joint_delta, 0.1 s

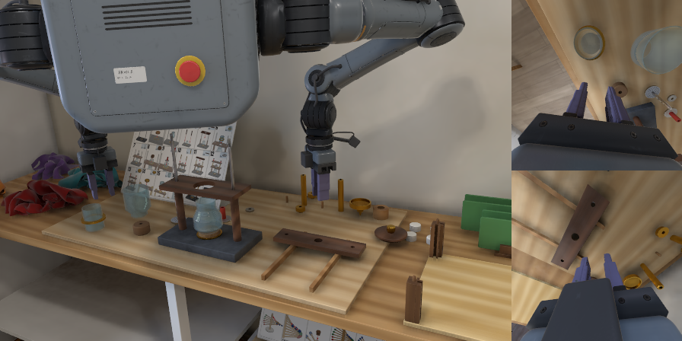R joints 87 64 -122 128 -62 -20 44, 300 -299 142, -1 1 -100, 97 25 -1, 28. L joints 84 56 -112 110 -66 -12 -8, 398 299 143, -1 0 -100, 49 -87 -1, 35. Torso joints 590. Base. Camera -848 -170 611, 94 3 -33, 1 -100 -7

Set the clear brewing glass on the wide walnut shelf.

R499500500500501500500500 L499501500496502501496539 B500500500
